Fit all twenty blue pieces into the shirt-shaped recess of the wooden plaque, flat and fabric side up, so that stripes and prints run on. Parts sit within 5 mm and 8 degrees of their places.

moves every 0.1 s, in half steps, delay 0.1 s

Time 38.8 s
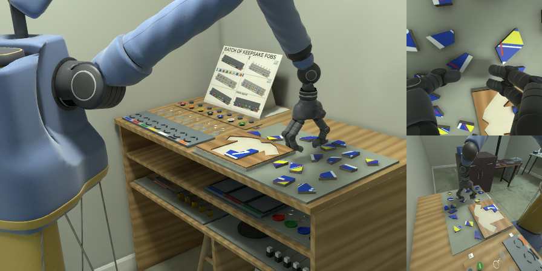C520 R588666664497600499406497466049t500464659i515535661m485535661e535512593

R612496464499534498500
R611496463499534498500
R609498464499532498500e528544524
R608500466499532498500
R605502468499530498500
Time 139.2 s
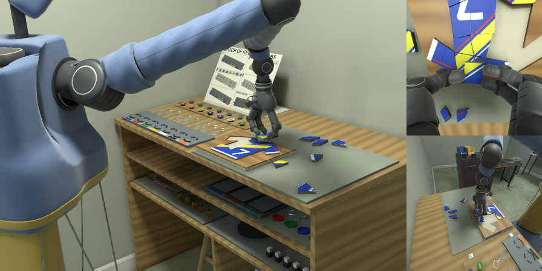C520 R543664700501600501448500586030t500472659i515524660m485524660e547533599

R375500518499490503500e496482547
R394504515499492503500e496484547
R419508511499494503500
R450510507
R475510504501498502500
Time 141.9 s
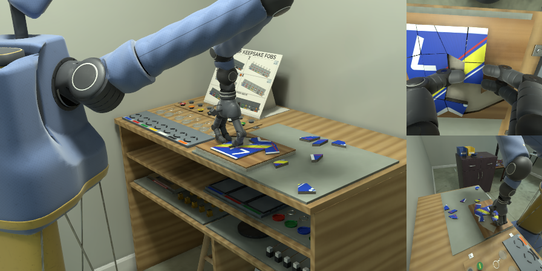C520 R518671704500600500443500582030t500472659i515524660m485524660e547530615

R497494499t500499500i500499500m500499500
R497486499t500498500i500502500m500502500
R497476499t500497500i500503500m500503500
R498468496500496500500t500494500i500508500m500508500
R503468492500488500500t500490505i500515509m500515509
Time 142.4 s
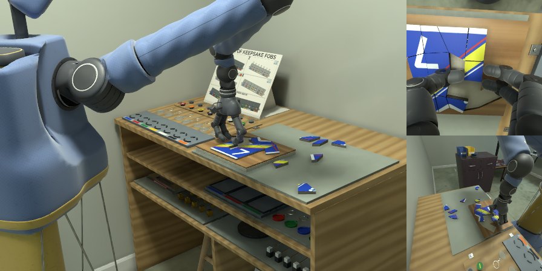C520 R518667703500600500442500581036t500469659i515527660m485528660e546528612

R514472479502468499500t500486514i500515515m500515515
R526480467501446502500t500485516i500511513
R533488459501432502500i500505507m500505507
R538494454501424502500t500496505i500505504m500506504
R537496453501420502500t500499502m500505503e506534432
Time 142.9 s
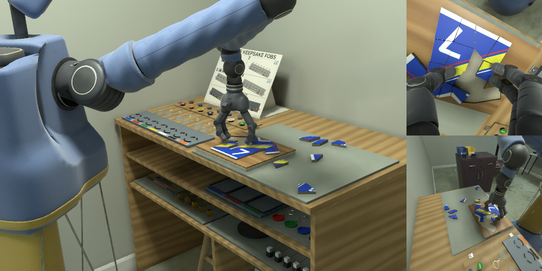C520 R524663696498600501413498550071t500451676i515544676m485544676e546530601

R539498452501420502500i500503502
R537498453499420503500t500500499e490494458
R539498452498422501500e473448482
R539494454498420501500e474450484
R539496452498418501500e484476477
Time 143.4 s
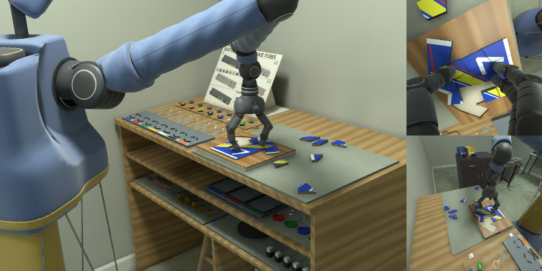C520 R536663682495600499404495471075t500450677i515548678m485548678e543528586

R540498451499418503500e488486479
R541498448497418504500
R539496449496416502500
R540496451497414499500
R539496449497412499500
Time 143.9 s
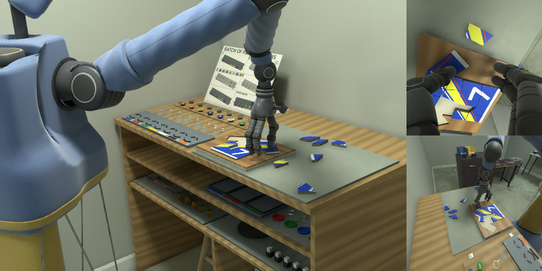C520 R548663669495600493452492413075t500450676i515548678m485548678e538522581

R540496446496412500500
R541496448496412500500
R539498449497414499500
R537500453497420499500e481470494
R531502458497434499500e485476496
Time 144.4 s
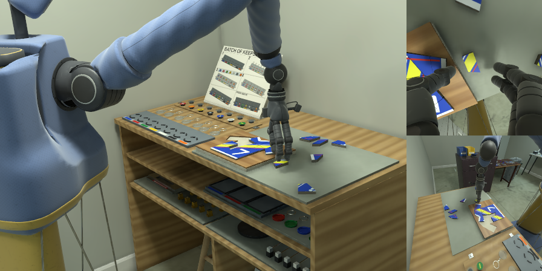C520 R559664655502599490529489405075t500450676i515548678m485548678e533513579

R521504470498450496500
R510508484499472498500
R503506492499488498500
R501504497
R497502499
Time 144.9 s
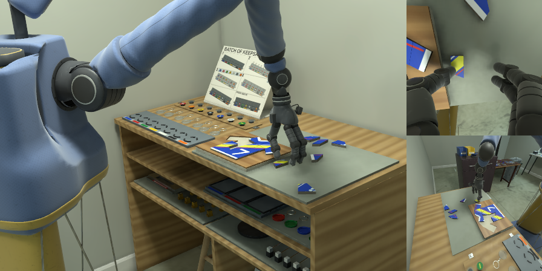C520 R563666651506599489552488415075t500450676i515548678m485548678e531511579

R497500499500500500500
hold
hold
R497502499
R496506500
R496508500
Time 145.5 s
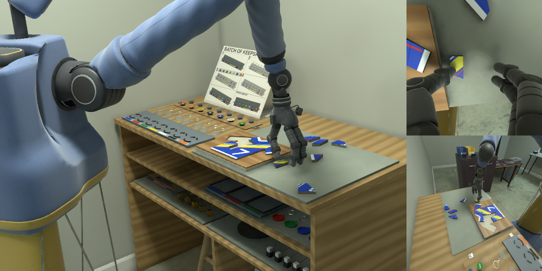C520 R563667651506599489552488415075t500450676i515548678m485548678e532512579

R497506499
R500502496
R504498489
R508498480
R510498475
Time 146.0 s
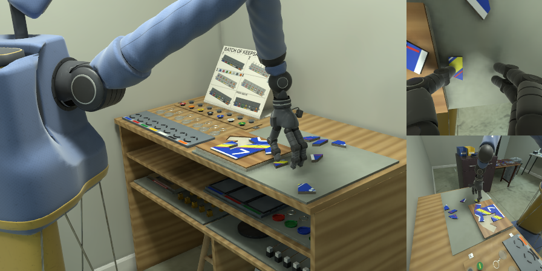C520 R563668650506599490552488415076t500449676i515548678m485548678e532512578

R513498473
R514500471t500502501
R514498471
R513498471t500504500
R512500479
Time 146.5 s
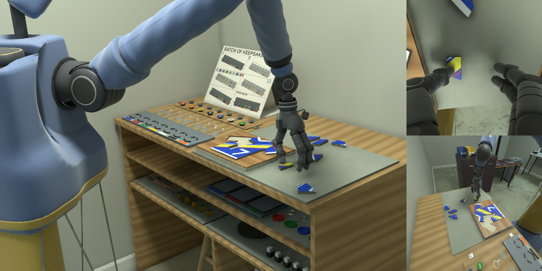C520 R567668643505599490552489415077t500449677i515548678m485548678e530511574

R506498486
R501490493t500503500
R497484499t500503500
R496486502t500501500
Rt500499500
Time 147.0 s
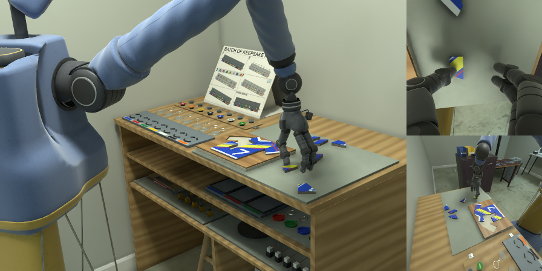C520 R569667640506599490552488415074t500452677i515548678m485548678e529510573

hold
hold
Rt500499500
R497494499t500504495i500496496m500496497
R497490499t500509489i500488484m500488485
R497486499t500512484i500487483m500487483
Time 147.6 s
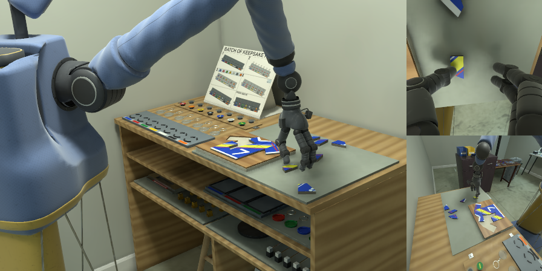C520 R569666641506599489552488415063t500456672i515542673m485542673e528509573

R497482499t500511487i500489488m500489487
R496480502t500508492i500497495m500496494
R494484505503500501500t500504497i500497498m500497498
R491488509t500502499i500496499m500496499
R490492512503498501500t500496506i500497500m500498500
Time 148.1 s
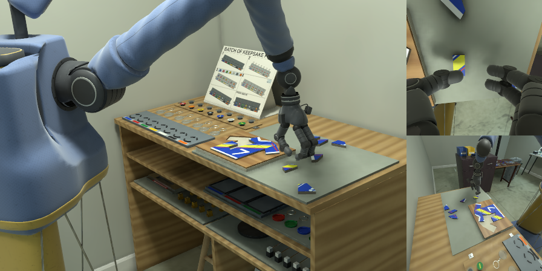C520 R568663642506599490552489415040t500468658i515531660m485531660e527507572

R489494514504498503500t500496505i500496499m500496499
R490496516504498503500t500502499i500499500m500499500
R489496514505498502500
R487500515505498502500m500500501
R488504512504498504500t500502499
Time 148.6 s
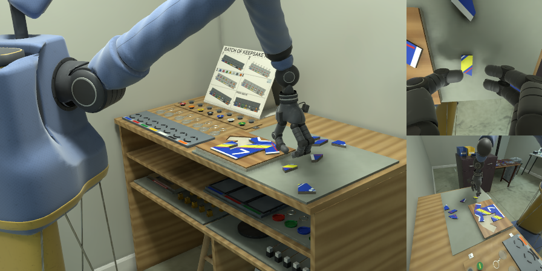C520 R566663646504600494553493416037t500469659i515528660m485529660e527509571

R490516512504498503500
R493526508504500503500
R495532503503500501500
R496534502
R496528500
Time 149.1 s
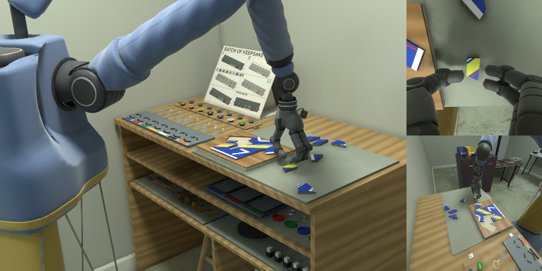C520 R565670648502600496554496416036t500470659i515528660m485528660e531515571

R497518499
R497508499
hold
hold
hold
R497504499t500505500i500495500m500495500
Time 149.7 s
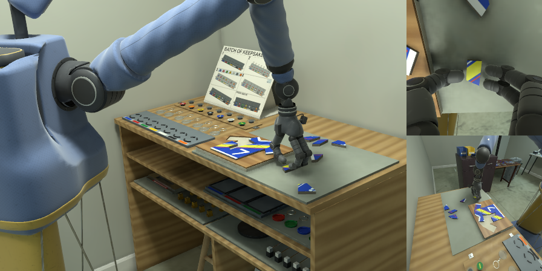C520 R565673648502600496554496416036t500470659i515528660m485528660e533517572

R495510498
Rm500495500
R497500499t500503500i500495501m500495500
Rm500495500
Rt500503500i500495500m500495500
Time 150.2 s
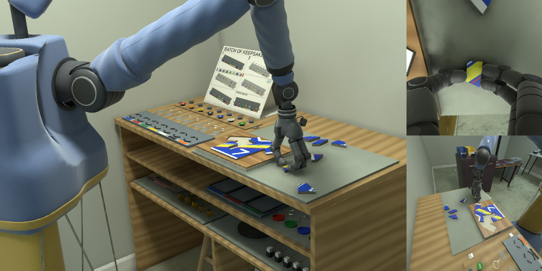C520 R564675648502600497554496416024t500476659i515522660m485522660e533518572

Rt500504500i500499500m500495500
Rt500500499i500499499m500499499
Rt500502497i500498498m500498498
Rt500502498i500498499
Rt500504499i500497500m500497499
Ri500497500
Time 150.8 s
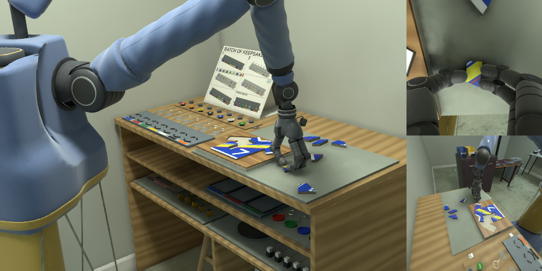C520 R564675648502600497554496416021t500476659i515520660m485520660e533518572

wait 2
R497482499
R497466499
R493454504
R486454512501500502500
R470462530501498502500
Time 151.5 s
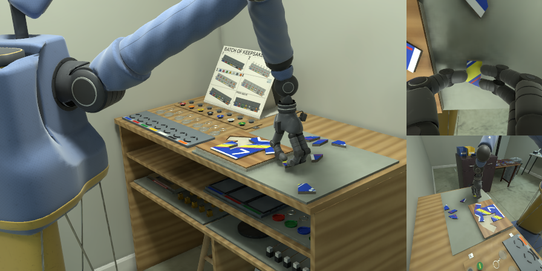C520 R564668649502600497554496416021t500476659i515520661m485520660e530513571

R452472548
R439484566500498500500e516504537
R431492577e523510547
R424496580503498501500e524514553
R423498579504498503500e523512556
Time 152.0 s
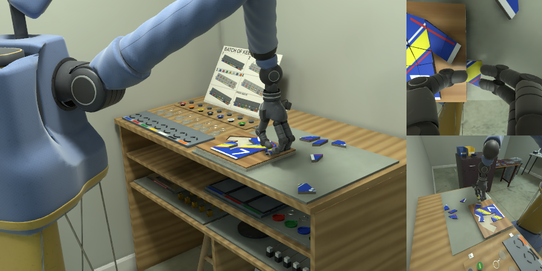C520 R550664665502600497555497417021t500476659i515520661m485520660e533513581

R426496579504498503500
R426498579
R426498579503498501500
R428500576504496503500
R440502563
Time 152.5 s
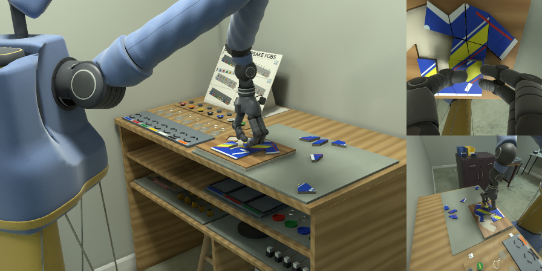C520 R530664686501600498557498418021t500476659i515520661m485520660e536511603

R454506547
R471508528
R487510513
R495506503
R498504501
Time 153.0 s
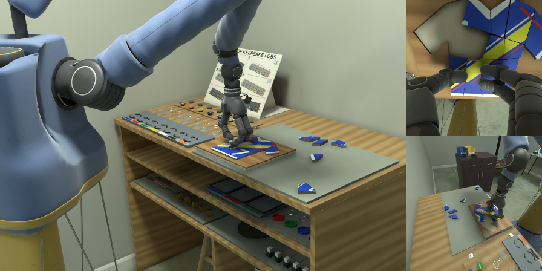C520 R522667696500600499558499418021t500476659i515520661m485520660e537512612

hold
hold
R497496499
hold
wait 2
R497498499
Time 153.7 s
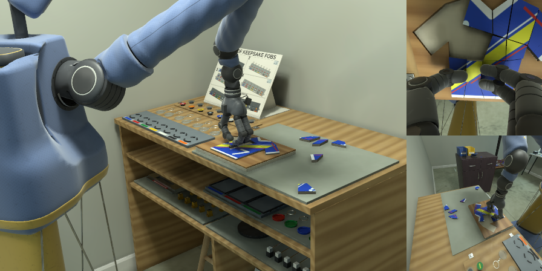C520 R522668696500600500558500418021t500476659i515520661m485520660e537512612

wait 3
R498498496
hold
R496502497
R496504497
R496506497
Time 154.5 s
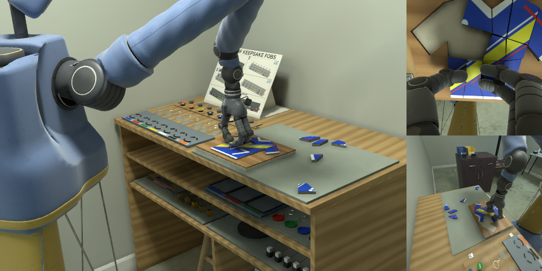C520 R522668695500600500558500418021t500476659i515520661m485520660e538513612

R497508499
R496508497
R496504497500498500500
R495498498
hold
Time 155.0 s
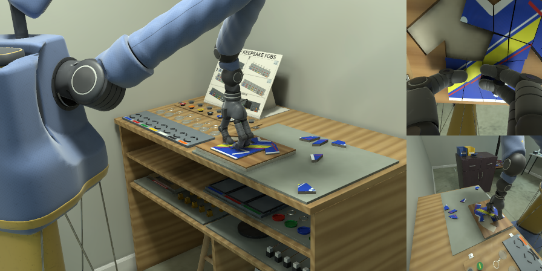C520 R521671695500600500559500419021t500476659i515520661m485520660e538514613

hold
R497498499
hold
Rt500502499i500499499m500498499
R497494499t500500501i500499500m500499500
R497492499t500498500i500502500m500502500
R497486499t500497500i500503500m500503500
R502482499t500495499i500507500m500506500
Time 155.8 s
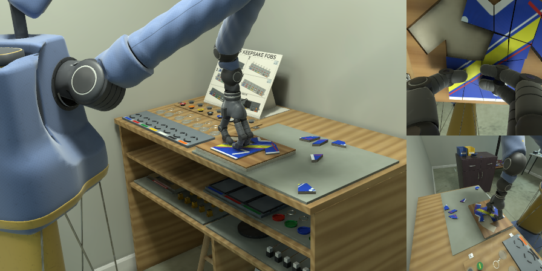C520 R521669695500600500559500419024t500475659i515521661m485521660e538513612

R506480499500504500500t500491500i500511500m500511500
R527482500500512500500t500493500
R559486502500524500500t500496500
R589490503499536498500
R606496503499544498500i500501499
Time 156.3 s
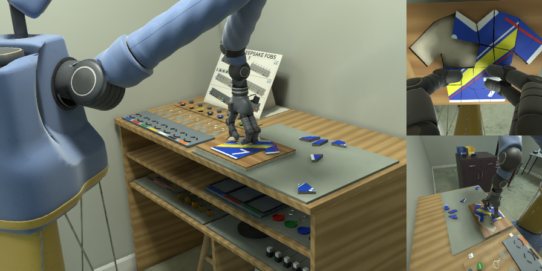C520 R531666695499600500548500412042t500467659i515531661m485532660e538513608

R615496503499546498500
R620498503497548499500
R620496503496548497500
R620496503498548496500
R620496503498548496500
